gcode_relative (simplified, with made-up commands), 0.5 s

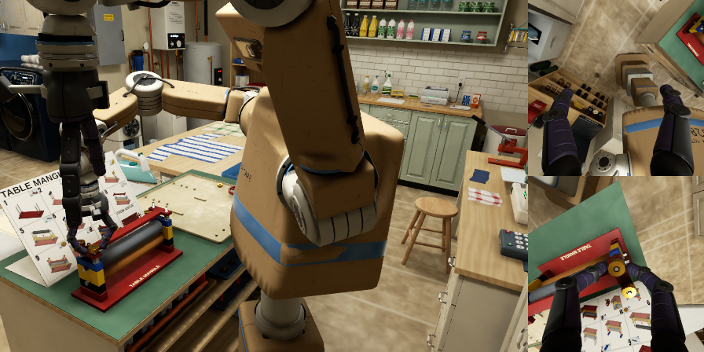R 452 -181 180, 0 1 -100, 92 40 1, 28, tips 0 -21 146, 0 23 147. L 340 231 521, 0 0 -100, 0 -100 0, 126, tips 0 75 146, 0 -74 147. Base. Camera 219 705 725, -20 -90 -38, -98 20 4

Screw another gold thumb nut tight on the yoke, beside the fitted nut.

T1 G91 G1 X-1.0 Y0.3 Z0.8 A-0.1 B0.1 C57.1 S34.6
T1 M100 (thumb) 0.0 -1.6 0.0
T1 M100 (index) 0.0 1.1 -1.1
